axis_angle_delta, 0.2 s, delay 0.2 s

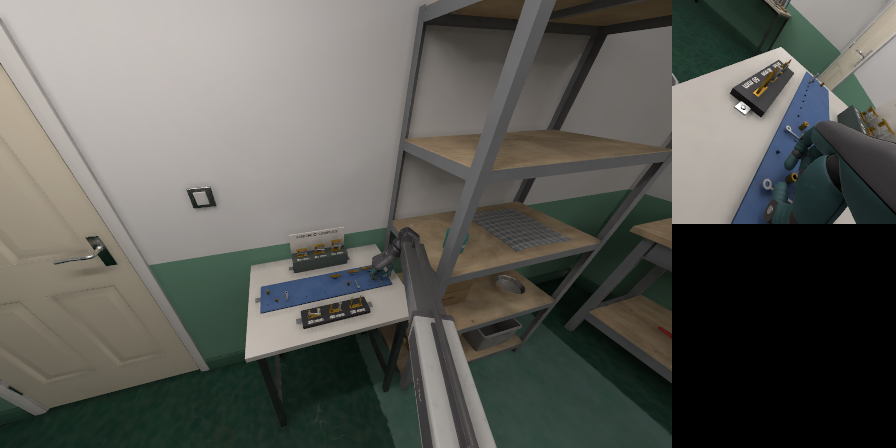R 785 47 34, 0 0 -100, -30 95 -1, 3, tips 18 32 104, 18 64 105, 6 36 86, -9 31 78, -18 32 70. Base. Camera 44 179 783, 84 8 -54, 9 -100 0

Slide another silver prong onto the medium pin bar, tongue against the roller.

position: 0.4 -0.4 -0.2; rotation: -0.44 -0.26 0.86 0.5; gripper: 0.3; thumb: 0.0 0.0 0.0; index: -0.1 0.0 0.1; middle: 0.0 0.0 0.1; ring: 0.0 0.0 -0.1; little: 0.0 0.0 0.1
